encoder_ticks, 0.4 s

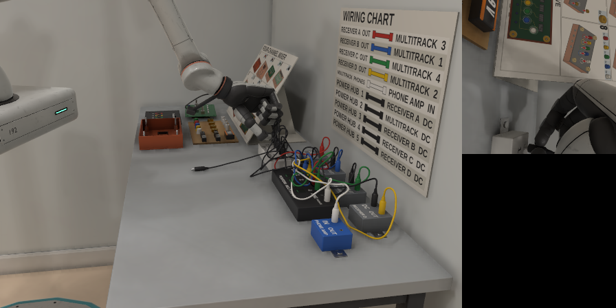R joints -46 52 101 -154 39 94, 636 432 52, 66 -28 -70, 42 91 3, 0, tips 23 54 155, 26 80 158, 10 64 89, -14 61 79, -31 59 72. Torso joints 590. Base. Camera 754 -726 422, -20 92 -34, 98 21 0
1528,2639,3201,296,2494,3116,0,23,54,155,26,80,158,10,64,89,-14,61,79,-31,59,72,590,0,0,2048

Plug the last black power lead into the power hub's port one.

1530,2645,3197,298,2476,3130,0,30,84,137,33,50,137,10,64,89,-15,62,80,-31,59,73,589,0,0,2048
